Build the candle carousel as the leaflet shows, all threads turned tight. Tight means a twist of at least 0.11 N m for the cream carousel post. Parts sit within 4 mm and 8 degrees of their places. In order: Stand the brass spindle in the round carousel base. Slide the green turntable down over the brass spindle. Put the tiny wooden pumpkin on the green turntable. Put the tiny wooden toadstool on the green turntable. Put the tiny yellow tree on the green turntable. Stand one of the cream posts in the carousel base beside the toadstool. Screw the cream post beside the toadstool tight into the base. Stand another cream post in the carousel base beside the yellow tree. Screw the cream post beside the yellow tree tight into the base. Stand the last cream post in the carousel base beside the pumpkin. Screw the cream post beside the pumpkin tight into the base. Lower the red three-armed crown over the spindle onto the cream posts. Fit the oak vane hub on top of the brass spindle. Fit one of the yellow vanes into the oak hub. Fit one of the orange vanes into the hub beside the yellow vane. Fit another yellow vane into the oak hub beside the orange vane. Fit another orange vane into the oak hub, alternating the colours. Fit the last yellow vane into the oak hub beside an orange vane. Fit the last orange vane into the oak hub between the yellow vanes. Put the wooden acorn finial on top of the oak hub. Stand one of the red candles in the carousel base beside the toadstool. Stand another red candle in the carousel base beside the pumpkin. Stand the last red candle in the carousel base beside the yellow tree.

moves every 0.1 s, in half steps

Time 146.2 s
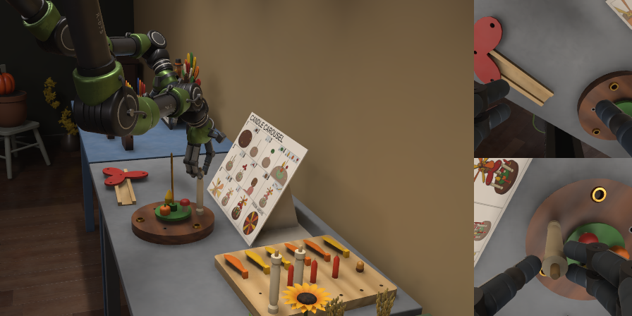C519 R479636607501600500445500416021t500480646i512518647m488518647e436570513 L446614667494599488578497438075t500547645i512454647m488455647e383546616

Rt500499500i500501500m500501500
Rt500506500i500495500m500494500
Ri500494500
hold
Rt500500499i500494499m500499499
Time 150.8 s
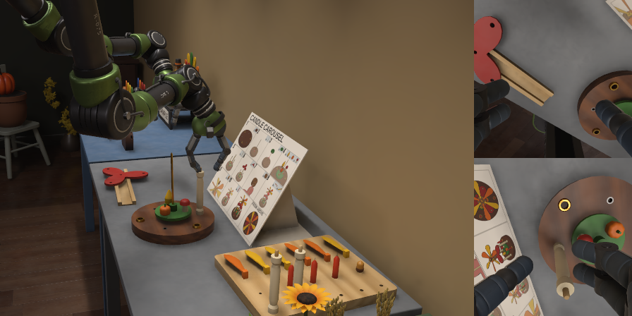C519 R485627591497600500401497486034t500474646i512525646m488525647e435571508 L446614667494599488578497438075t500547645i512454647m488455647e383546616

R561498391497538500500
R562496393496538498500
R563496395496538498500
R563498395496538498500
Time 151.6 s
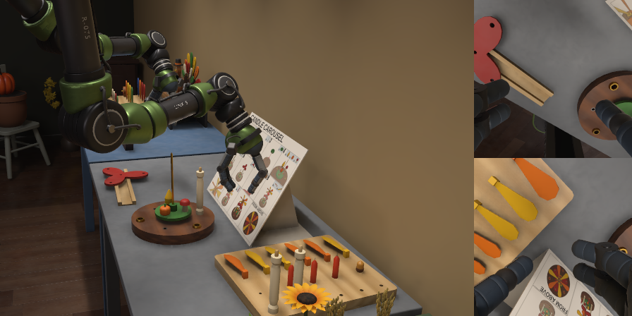C519 R508626553497600499405498533034t500474646i512525646m488525647e433573496 L446614667494599488578497438075t500547645i512454647m488455647e383546616

R559496393498536497500
R556496392498538497500
R555496391498538497500
R552496390498538497500
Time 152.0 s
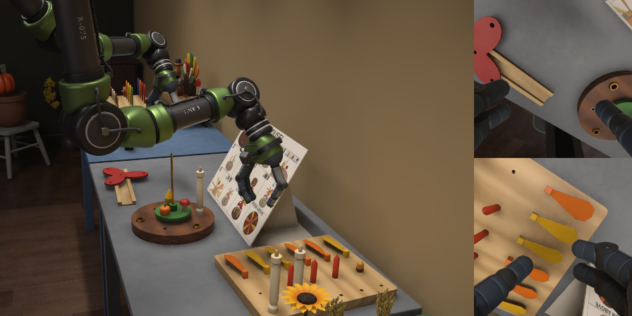C519 R518626533498600498416499554034t500474646i512525646m488525647e433573494 L446614667494599488578497438075t500547645i512454647m488455647e383546616

R552496390499536498500
R550496390499536498500
R548496388499538498500
R547498389500538497500
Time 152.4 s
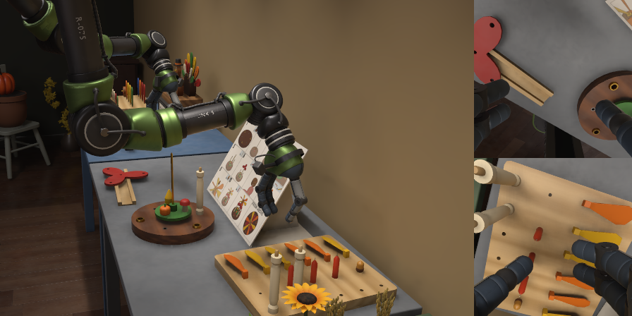C519 R528625514498600499430500572034t500474646i512525646m488525647e436573494 L446614667494599488578497438075t500547645i512454647m488455647e384546616

R546504395500536497500
R539514409500532497500
R529522431500524497500
R516516460500514497500
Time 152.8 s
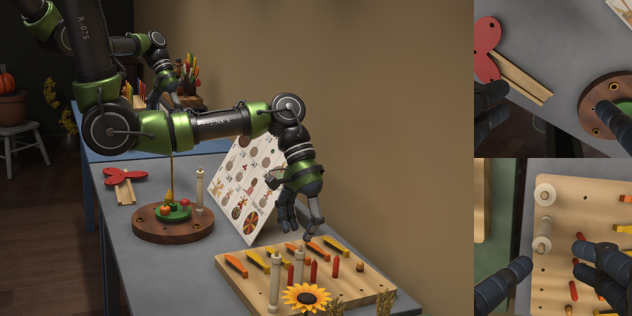C519 R535627497499600500446500584034t500474646i512525646m488525647e442572493 L446614667494599488578497438075t500547645i512454647m488455647e384546616

hold
R499500496
hold
hold
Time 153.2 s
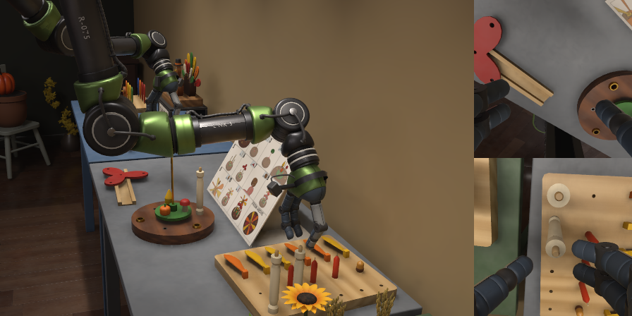C519 R536629495500600500448500586034t500474646i512525646m488525647e442572493 L446614667494599488578497438075t500547645i512454647m488455647e384546616

hold
hold
R497498500
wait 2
R496514501
R497528502
R497536502
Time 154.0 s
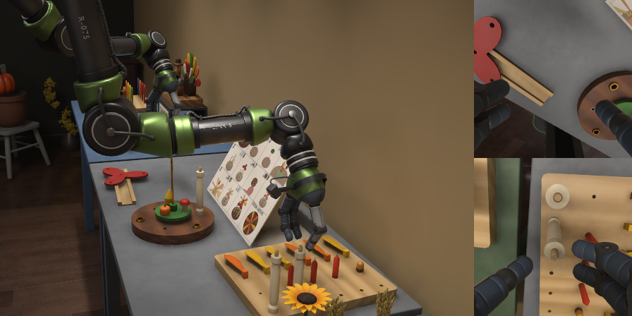C519 R536631495500600500448500586034t500474646i512525646m488525647e442572493 L446614667494599488578497438075t500547645i512454647m488455647e384546616

R498536501
R499530498
R499522498
R498512497
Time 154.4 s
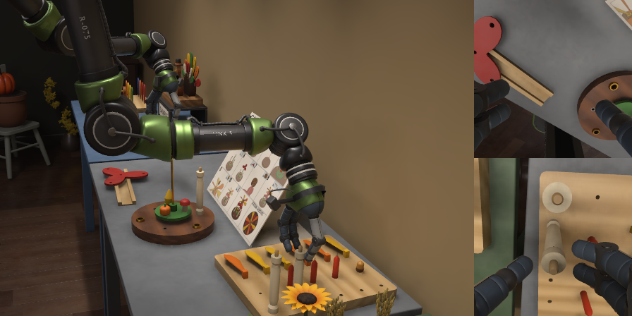C519 R536637495500600500448500586034t500474646i512525646m488525647e443572493 L446614667494599488578497438075t500547645i512454647m488455647e384546616

hold
R497500500
Rt500504500i500496500m500496500
Rt500505500m500495500
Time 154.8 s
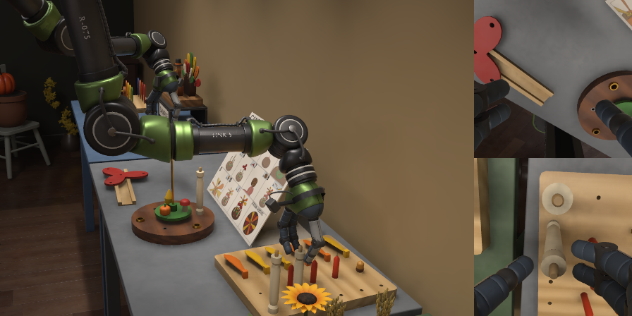C519 R536637495500600500448500586031t500475646i512523646m488523647e443572493 L446614667494599488578497438075t500547645i512454647m488455647e384546616

Rt500505500i500495500m500495500
Rt500505500i500495500m500495500
Rt500505500i500496500m500495500
Rt500505500i500495500m500495500
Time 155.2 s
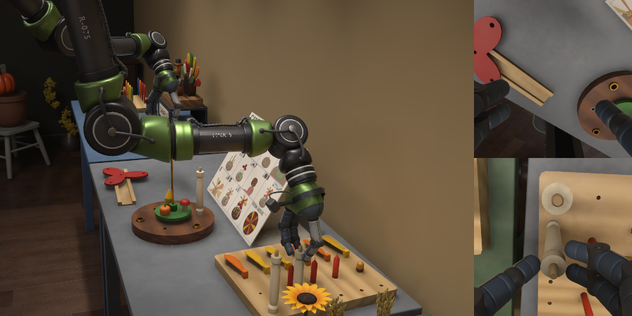C519 R536638495500600500448500586019t500481646i512518646m488518647e442572493 L446614667494599488578497438075t500547645i512454647m488455647e384546616

Rt500505500i500495500m500495500
Rt500505500m500495500
Rt500501500i500495500m500499500
Rt500503498i500498499m500497498
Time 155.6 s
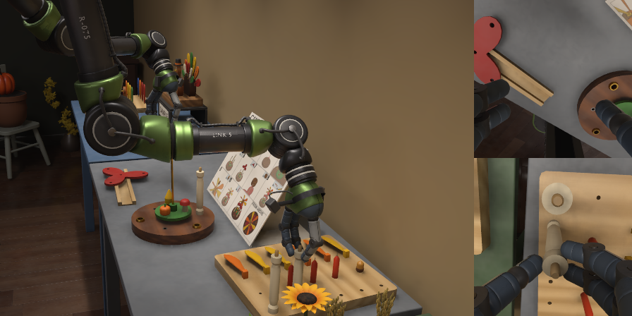C519 R536637495500600500448500586015t500483646i512515647m488515647e442572493 L446614667494599488578497438075t500547645i512454647m488455647e384546616

Rt500507497i500495498m500494498
Rt500512495i500493497m500491497
hold
hold
Ri500492497
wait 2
R499488498
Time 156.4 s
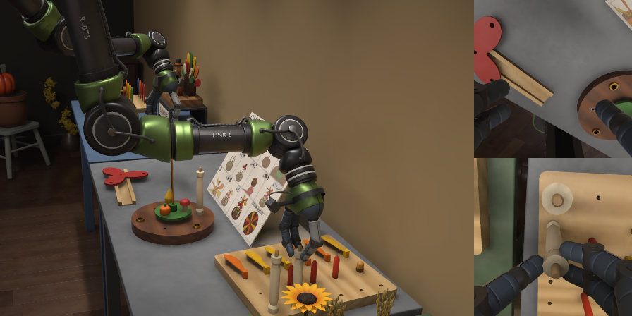C519 R536638495500600500448500586012t500485645i512514646m488514647e442572493 L446614667494599488578497438075t500547645i512454647m488455647e384546616

R497478500
R493472505498498501500
R486474512500494503500
R473478528499486506500
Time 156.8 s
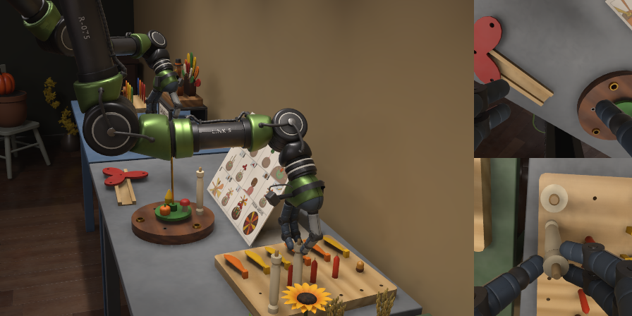C519 R535634496499600500447500585012t500485645i512514646m488515647e442572493 L446614667494599488578497438075t500547645i512454647m488455647e384546616

R460482548499476508500
R447484567497466510500
R441482580497460510500
R440480586499456508500
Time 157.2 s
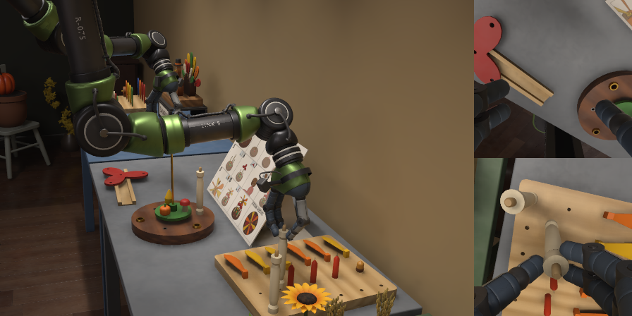C519 R527631507494600497432498574012t500485645i512514646m488515647e436573493 L446614667494599488578497438075t500547645i512454647m488455647e384546616

R443478589500456507500
R444476591500454507500
R448472593502454506500
R448470593503454505500
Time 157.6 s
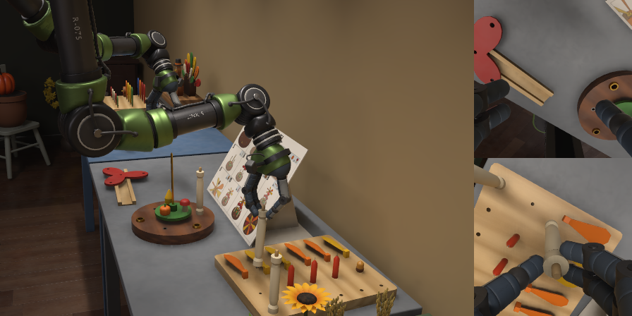C519 R517626523492599494414496552012t500485645i512514646m488515647e432573493 L446614667494599488578497438075t500547645i512454647m488455647e384546616

R449470594507454503500
R450468596507454503500
R451466598508454501500
R450466599510456500500
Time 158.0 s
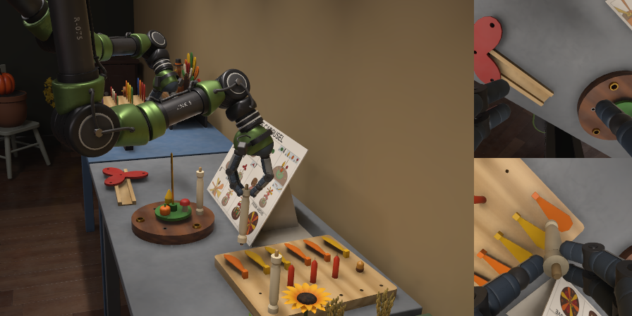C519 R508621541492600495403493525012t500485645i512514646m488515647e430574493 L446614667494599488578497438075t500547645i512454647m488455647e384546616

R448466600510456500500
R445466599512456499500
R445466599512454499500
R442468599512456499500
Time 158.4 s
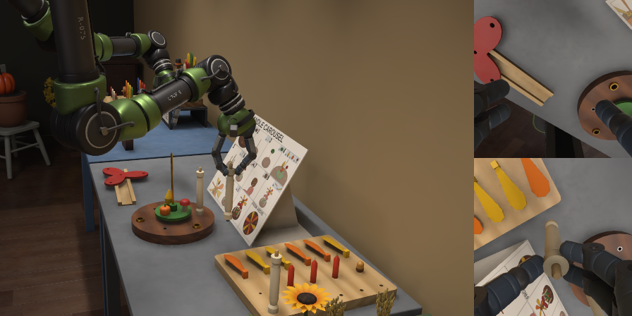C519 R499615559493600499400493497012t500485645i512514646m488515647e430574494 L446614667494599488578497438075t500547645i512454647m488455647e384546616

R441468600512456499500
R437470598512456499500
R434472598512454499500
R431476597512454499500
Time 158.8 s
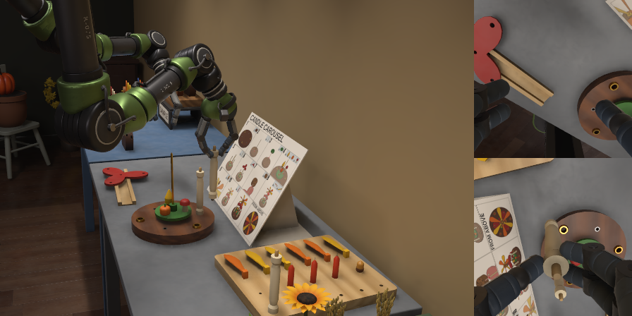C519 R488610578494600503405495469012t500485645i512514646m488515647e431573498 L446614667494599488578497438075t500547645i512454647m488455647e384546616

R429482594512456499500
R425486592512456499500t500509497m500491496
R423492588512456499500
R422500584509454499500
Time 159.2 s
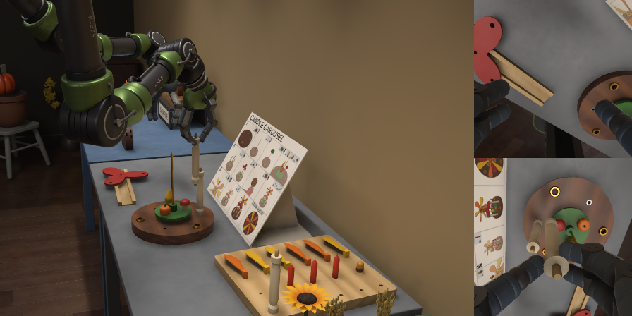C519 R475607595494599508418499443012t500485645i512514646m488515647e432573503 L446614667494599488578497438075t500547645i512454647m488455647e383546616

R420508578506454498500
R420520571505454497500
R420532563502454496500
R422548550500456493500
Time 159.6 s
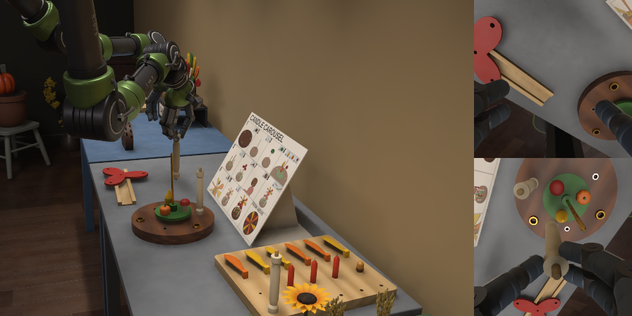C519 R461611609493599508437502422012t500485645i512513646m488515646e431572508 L446614667494599488578497438075t500547645i512454647m488455647e383546616

R426560537497456492500
R434572522494460492500
R445576509493464493500
R460574499493470493500
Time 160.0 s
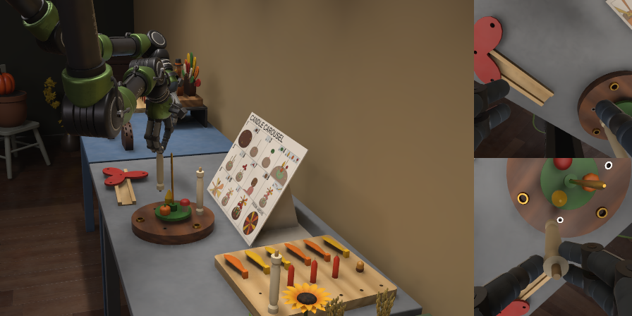C519 R449623614497600503459501409012t500485645i512513646m488515646e430571511 L446614667494599488578497438075t500547645i512454647m488455647e383546616

R473562492495478493500
R486538490497488495500
hold
hold
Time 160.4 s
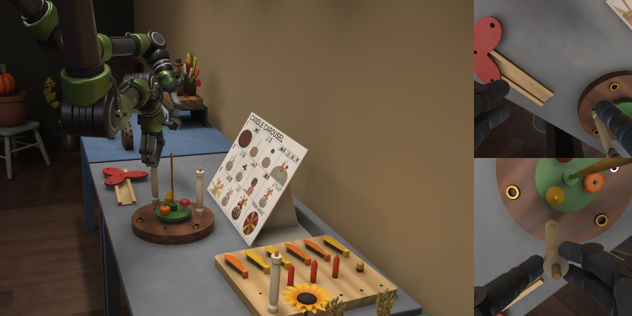C519 R445631613500600500469500405012t500485645i512513646m488515646e429571510 L446614667494599488578497438075t500547645i512454647m488455647e383546616

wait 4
R500498497
hold
hold
R500500497
R502504499498500504500
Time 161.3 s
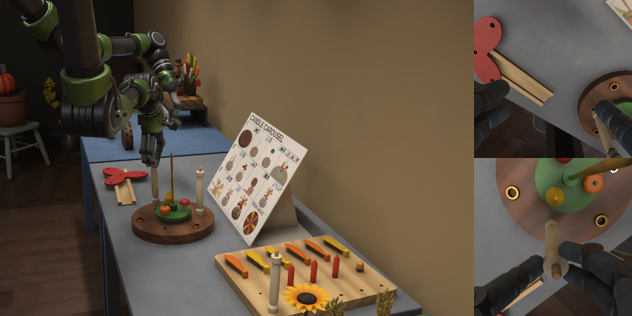C519 R445632613500600500468500405012t500485645i512513646m488515646e429571510 L446614667494599488578497438075t500547645i512454647m488455647e383546616

R503508500
R501508502496500505500
R501506502
R500502500
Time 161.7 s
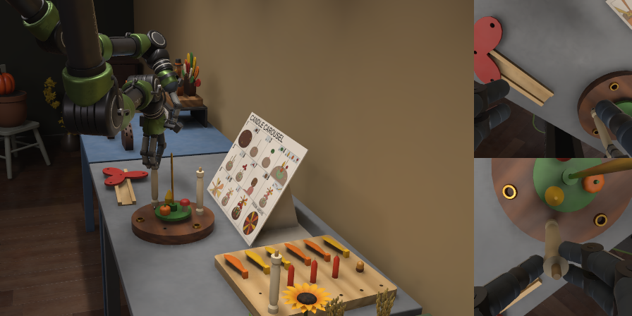C519 R446633614497600498468497405012t500485645i512513646m488515646e429571512 L446614667494599488578497438075t500547645i512454647m488455647e383546616

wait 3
R500498497
hold
R500500497
R499502496
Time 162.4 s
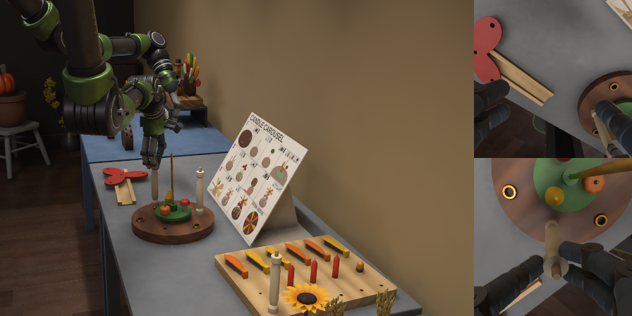C519 R446633614497600498469497405012t500485645i512513646m488515646e430571512 L446614667494599488578497438075t500547645i512454647m488455647e383546616

R499506496
R499508498
R499510498
hold
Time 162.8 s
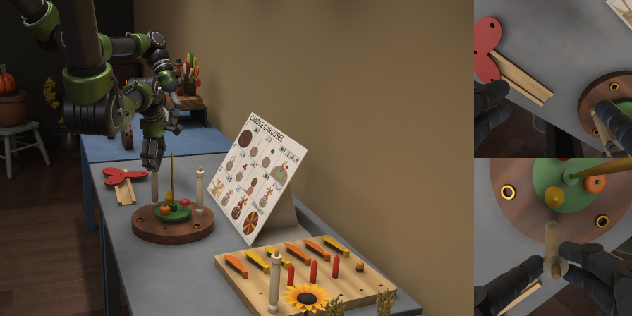C519 R446635613497600498469497405012t500485645i512513646m488515646e430571512 L446614667494599488578497438075t500547645i512454647m488455647e383546616

hold
hold
R498500497503512498500t500505498i500497499m500495498
R498500497504526495500t500501500i500500501m500500501
R498500497504550495500t500499500i500501500m500501500
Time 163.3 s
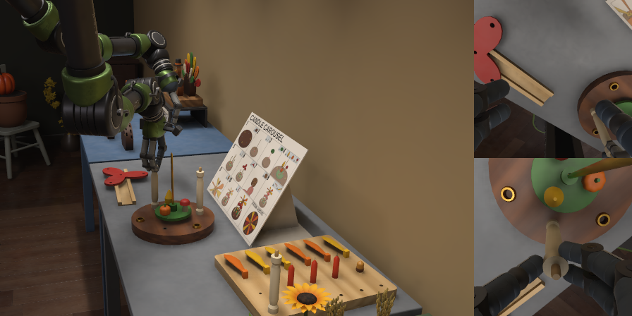C519 R446635613499600499462499407013t500484645i512514646m488515646e429571512 L446614667494599488578497438075t500547645i512454647m488455647e383546616

R500498497502570496500t500501500m500499500
R502498499502594499500i500500499m500499499
R502498499500612500500t500502500
R502498499500622500500t500502499
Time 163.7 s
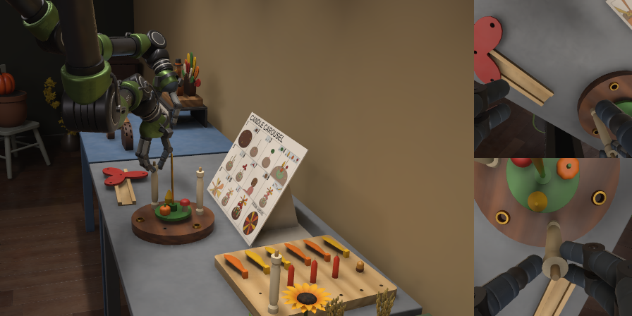C519 R446635613499600500421499439015t500483646i512515646m488516647e428570516 L446614667494599488578497438075t500547645i512454647m488455647e383546616

R500498497499624498500i500499500
R500496497500624497500i500498500
R499496496499626498500t500502499m500497499
R499496496500626500500
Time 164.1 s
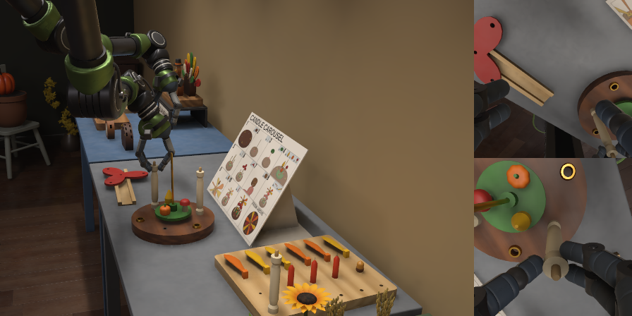C519 R446635613500600501401500511015t500483645i512514646m488516647e427565529 L446614667494599488578497438075t500547645i512454647m488455647e383546616

R499498496500624500500t500500499i500501500m500499500
R499498498499612498500
R499498498497588500500t500497500i500504500m500502500
R499498498498528501500t500497500i500504500m500503499
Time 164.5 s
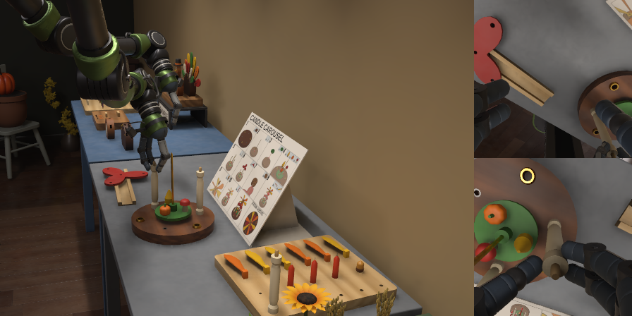C519 R446635613501600500431501572017t500482645i512516646m488516647e429558541 L446614667494599488578497438075t500547645i512454647m488455647e383546616

R500498497500466503500t500497500
R499498496501414502500m500503500
R501496494500386500500
R502496496500372500500t500499501i500501500
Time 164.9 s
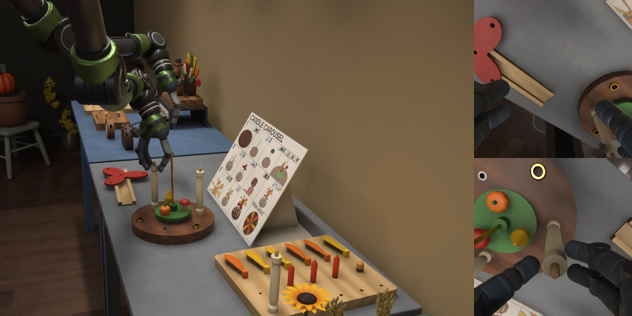C519 R446635613500600500409500542023t500480645i512519646m488520646e427562535 L445614667494599488578497438075t500547645i512454647m488455647e383546616

R502498499500368500500
R503498500502368499500
R501498502502370499500i500501500
R501498502502370499500
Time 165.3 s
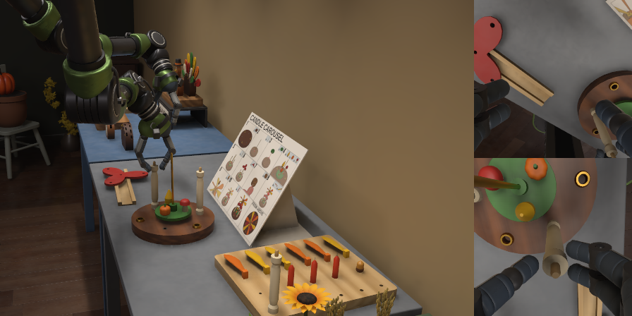C519 R446635613499600499408499462024t500479646i512520646m488520646e427568521 L446614667494599488578497438075t500547645i512454647m488455647e384546616

R500500500502372499500
R499500498503384500500t500505498i500497499m500497499
R499500498503408500500t500504500i500497500m500497500
R500498497503468500500t500504500i500496500m500496500
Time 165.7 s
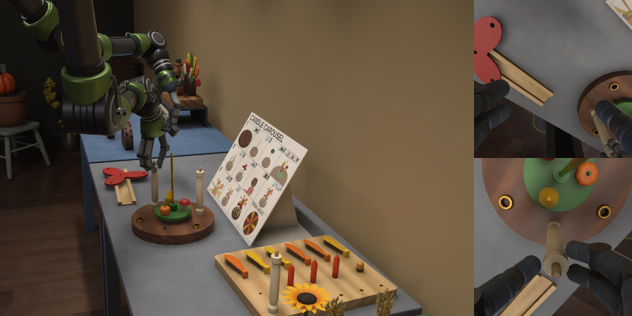C519 R446635614500600499455499410020t500482645i512519646m488518646e429571512 L446614667494599488578497438075t500547645i512454647m488455647e383546616

R499500496502532499500t500500501i500500501m500500501
R500498497500586500500t500509497i500493498m500493498
R502498499500614500500t500517493i500488496m500487496
R503496498500628500500i500487495m500487495
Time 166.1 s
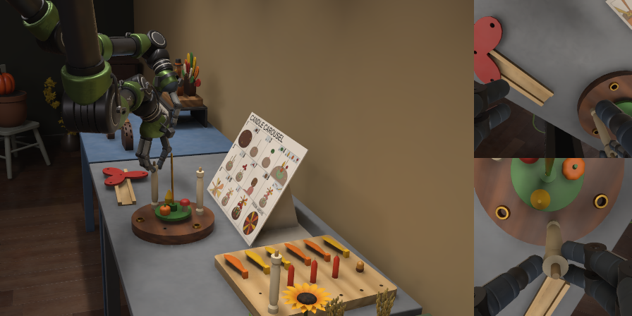C519 R446635613499600499426499432013t500485645i512515646m488515646e428570516 L446614667494599488578497438075t500547645i512454647m488455647e383546616

R502496496500630497500t500514494i500490497m500490497
R501496494500632497500t500511495i500492497m500492497
R499496496500632497500t500509497i500493498m500493498
R498496494499632498500t500508497i500494498m500494498
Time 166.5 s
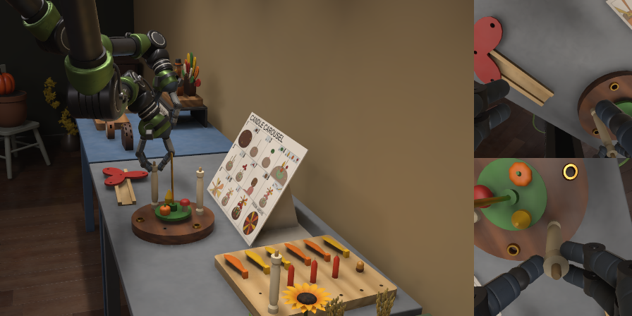C519 R446635613499600501400499507012t500485644i512515646m488515646e427565528 L446614667494599488578497438075t500547645i512454647m488455647e383546616

R498496494499630498500t500506498i500496499m500496499
R499498496497616500500t500502499i500499500m500499500
R498498497498592501500t500500499i500501500m500501500
R498498497500532500500t500498500i500502500m500502500
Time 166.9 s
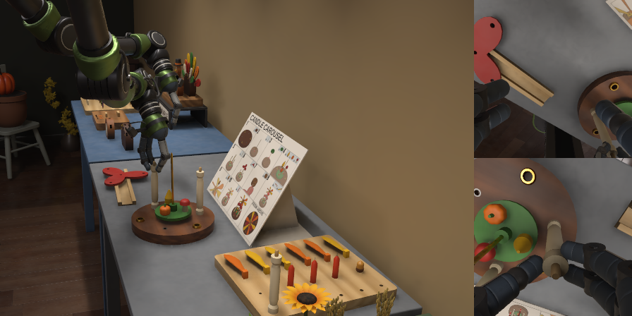C519 R446635613500600500430500572014t500484645i512515646m488515646e429558541 L446614667494599488578497438075t500547645i512454647m488455647e383546616

R500498497500468500500t500498500i500503500m500503500
R500498497500414500500t500498500i500503500
R502498496500386500500i500502500
R502496496500372500500
